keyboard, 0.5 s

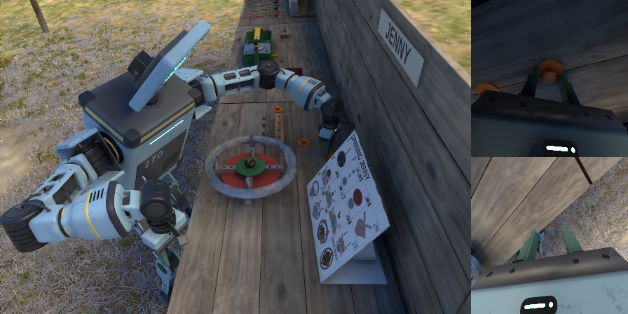R -232 766 564, 0 100 -1, -58 -1 -82, 46. L 325 939 1199, 0 100 0, -57 0 -82, 38. Base. Camera 1811, -5 62 78, 100 8 0

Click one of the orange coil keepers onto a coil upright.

L> f5 x38
